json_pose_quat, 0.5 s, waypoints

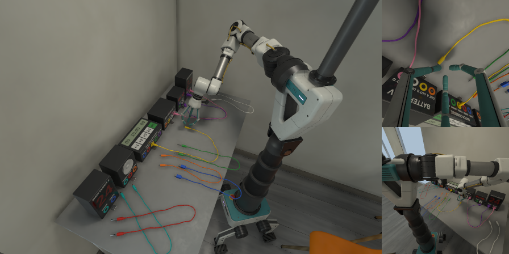R 355 -417 69, 25 4 -97, 36 93 13, 24, tips 0 -19 200, 16 9 200, -16 10 200. Base. Camera 576 498 1029, -18 -66 -73, -98 22 4
{"arm": {"position": [0.355, -0.417, 0.069], "rotation": [0.123, 0.188, 0.974, 0.042], "gripper": 0.024, "thumb": [0.000, -0.019, 0.200], "index": [0.016, 0.009, 0.200], "middle": [-0.016, 0.010, 0.200]}, "base": [0.000, 0.000, 0.000]}

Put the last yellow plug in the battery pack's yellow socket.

{"arm": {"position": [0.343, -0.419, 0.013], "rotation": [0.026, 0.178, 0.984, -0.009], "thumb": [0.000, -0.018, 0.200]}}
